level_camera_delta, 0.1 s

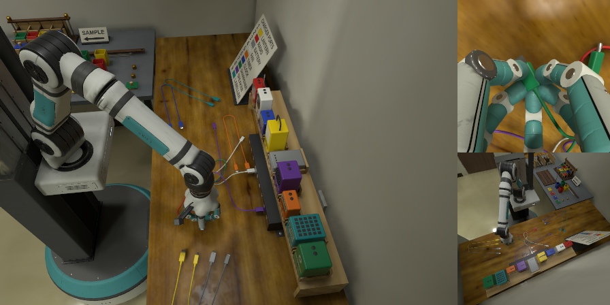R -71 866 438, 0 100 -3, -2 3 100, 13, tips 0 -22 146, 14 -4 147, 7 9 144, -6 9 145, -13 -5 146. Base. Camera 906, 1 78 63, 100 -1 0

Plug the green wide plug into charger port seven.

R501499500500500500487t500501500i495501498m499499500r502497499l504502498
